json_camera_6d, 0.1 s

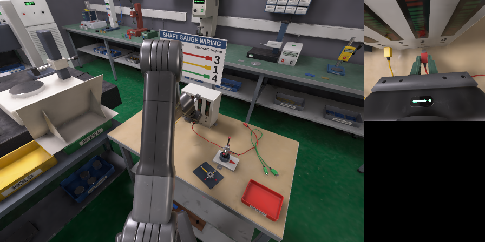R 76 1 978, 29 39 88, 83 35 -43, 17. Base. Camera 681, 0 -77 -64
{"arm": {"position": [0.076, 0.001, 0.978], "rotation": [0.473, -0.853, 0.221, 0.833, 0.352, -0.426], "gripper": 0.017}, "base": [0.000, 0.000, 0.000]}

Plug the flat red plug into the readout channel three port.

{"arm": {"position": [0.079, -0.002, 0.981], "rotation": [0.474, -0.852, 0.221, 0.833, 0.352, -0.426], "gripper": 0.000}, "base": [0.000, 0.000, 0.000]}
